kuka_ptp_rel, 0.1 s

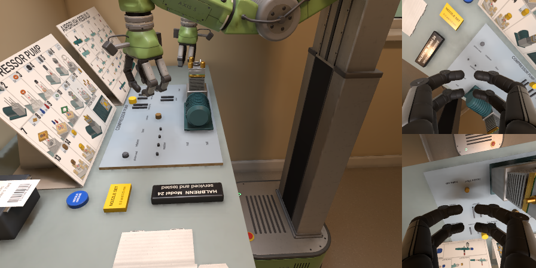R joints -10 -37 58 84 136 123 65, 397 -148 937, 9 -1 -100, 14 99 1, 18, tips 18 -17 131, 18 17 131, -18 17 131, -18 -17 130. L joints 6 -12 60 65 120 148 -115, 491 238 1007, 0 0 -100, 65 -76 0, 15, tips 19 15 131, 18 -16 131, -18 -15 130, -18 15 130. Torso joints 839. Base. Camera 390 846 1278, -4 -83 -55, -100 5 0

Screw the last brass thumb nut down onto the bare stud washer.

R: PTP_REL {A1 0.30, A2 1.14, A3 -3.08, A4 -1.23, A5 3.01, A6 -5.22, A7 -2.27}
R: GRIP(17.9)
